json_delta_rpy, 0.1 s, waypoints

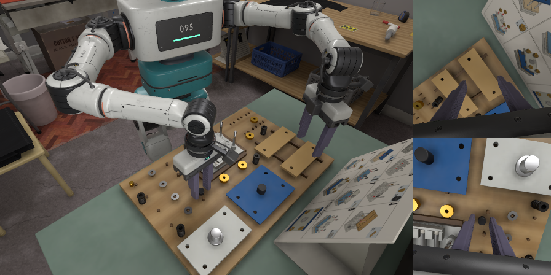R 543 -173 38, 0 0 -100, 21 -98 0, 33. L 601 164 104, 0 1 -100, 97 -26 0, 72. Base. Camera 890 -369 619, -62 38 -69, 51 86 1

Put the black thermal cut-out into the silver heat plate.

{"right": {"position": {"x": 0.0, "y": 0.1, "z": 0.0}, "rotation": {"roll": 0.0, "pitch": 0.0, "yaw": -0.2}, "grip": 0.11}, "left": {"position": {"x": -0.2, "y": -0.9, "z": -0.4}}}
